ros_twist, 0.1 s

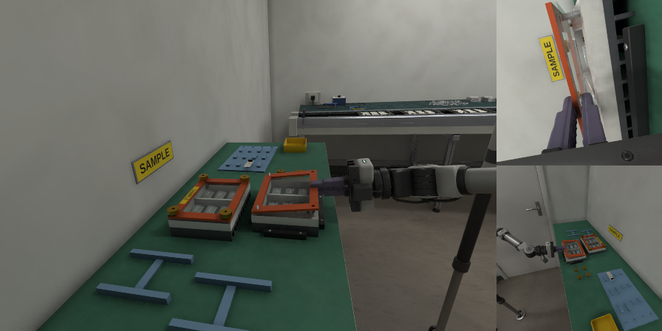R 713 24 65, 96 -24 -11, -11 2 -99, 8. Base. Camera 868 574 346, 0 -93 -36, -100 2 -6

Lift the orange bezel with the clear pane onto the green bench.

twist: {linear: {x: -0.012, y: 0.000, z: -0.023}, angular: {x: 0.00, y: 0.00, z: 0.00}}
gripper: {position: 0.000}
cmd_vel: {linear: {x: 0.000, y: 0.000}, angular: {z: 0.00}}
